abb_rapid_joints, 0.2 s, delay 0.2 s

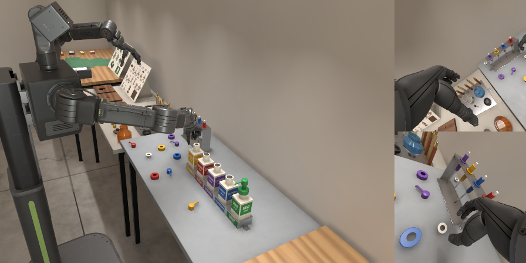R joints 78 25 -102 70 69 -36 25, 636 -69 95, -1 0 -100, 85 53 -1, 43, tips 13 12 104, 20 67 105, 5 67 105, -8 34 55, -18 33 50. L joints 150 69 -130 117 89 -70 45, 482 304 415, 0 0 -100, -100 0 0, 81, tips 13 10 103, 18 -89 104, 3 -90 105, -11 -90 102, -24 -88 86. Torso joints 760. Base. Camera -93 -1189 829, 50 74 -45, 84 -55 4
T_ROB_R: MoveAbsJ [77.9,25.0,-101.9,70.3,69.5,-35.5,25.3], vmax, fine, tool0;
T_ROB_R: g_MoveTo 42.7;
T_ROB_R: Set_thumb [12.6,11.9,104.3];
T_ROB_R: Set_index [20.0,67.0,105.1];
T_ROB_R: Set_middle [5.5,67.5,105.1];
T_ROB_R: Set_ring [-8.4,33.7,55.4];
T_ROB_R: Set_little [-18.3,33.3,49.8];
T_ROB_L: MoveAbsJ [150.0,69.1,-129.7,117.0,89.0,-70.3,45.3], vmax, fine, tool0;
T_ROB_L: g_MoveTo 80.6;
T_ROB_L: Set_thumb [12.6,10.4,103.3];
T_ROB_L: Set_index [17.7,-89.0,104.2];
T_ROB_L: Set_middle [3.4,-89.5,105.2];
T_ROB_L: Set_ring [-10.5,-90.1,102.1];
T_ROB_L: Set_little [-23.7,-87.9,85.7];
Set_torso [760.2];
Set_base [0.0,0.0,0.0];

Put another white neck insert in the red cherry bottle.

T_ROB_R: MoveAbsJ [74.3,21.0,-102.1,64.8,65.5,-33.3,28.4], vmax, fine, tool0;
T_ROB_R: g_MoveTo 42.5;
T_ROB_R: Set_thumb [12.7,12.5,104.4];
T_ROB_R: Set_index [20.0,67.2,105.1];
T_ROB_R: Set_ring [-8.4,34.3,55.1];
T_ROB_R: Set_little [-18.1,33.3,49.8];
T_ROB_L: MoveAbsJ [150.0,69.2,-129.7,117.1,89.0,-70.3,45.3], vmax, fine, tool0;
Set_base [-0.1,0.1,0.0];
